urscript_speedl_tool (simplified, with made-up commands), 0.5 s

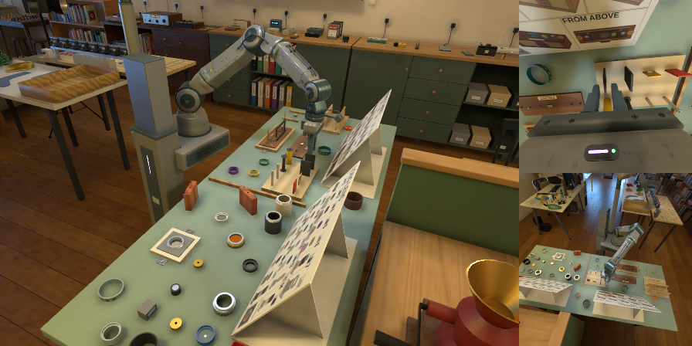R 206 577 1068, 0 100 0, -42 0 -91, 21. Base. Camera 680, 1 54 84, 100 -2 0

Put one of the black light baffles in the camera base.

speedl(in_tool([-0.001, -0.002, 0.069, 0.00, 0.00, 0.00]), a=5)
rq_move(206)
set_base([0.000, 0.000, 0.000])
